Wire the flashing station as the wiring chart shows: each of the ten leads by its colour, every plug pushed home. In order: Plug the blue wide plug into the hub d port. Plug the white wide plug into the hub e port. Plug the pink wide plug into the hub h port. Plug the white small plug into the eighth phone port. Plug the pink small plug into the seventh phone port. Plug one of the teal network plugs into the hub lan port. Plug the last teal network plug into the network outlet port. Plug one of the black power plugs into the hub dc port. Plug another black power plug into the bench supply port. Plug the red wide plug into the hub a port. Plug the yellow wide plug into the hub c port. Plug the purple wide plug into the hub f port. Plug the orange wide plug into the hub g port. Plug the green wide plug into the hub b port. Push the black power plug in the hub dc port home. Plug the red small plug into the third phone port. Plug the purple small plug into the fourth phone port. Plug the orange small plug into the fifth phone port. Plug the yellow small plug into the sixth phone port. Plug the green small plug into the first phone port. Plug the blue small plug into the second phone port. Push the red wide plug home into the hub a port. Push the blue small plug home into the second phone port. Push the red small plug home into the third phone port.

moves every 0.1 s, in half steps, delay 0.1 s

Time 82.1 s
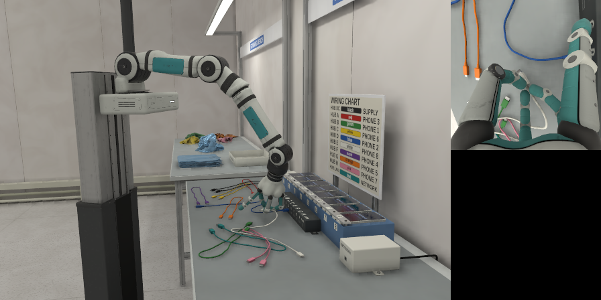C509 R537618614480592534547539421011t500488631i602467639m509510632r490511632l403469642e489481615

R483490492508522503500
R477486486513534505500
R474484484517542506500
R473484487518544504500
R473486489516546502500t500501500
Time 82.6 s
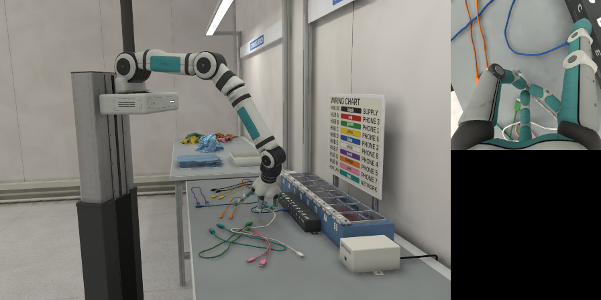C509 R532615612488587548522550416011t500488631i602467639m509509631r490511632l403469642e486478608

R477490490512546503500
R483494496510548501500m498500499
R490496501506548499500t500501500r503498499
R496498504502548498500
R497500506500550498500m498500500
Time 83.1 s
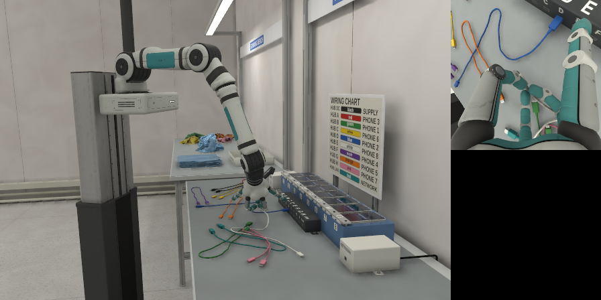C509 R529613611512582556483558420010t500489630i602467639m509509631r491511632l403469642e482472600

R496500504500550500500m497500500
R496500504500548500500
R497498506500548500500t500501500m497500499
R497500506500550500500m497500499r503498498
R499500506500550500500
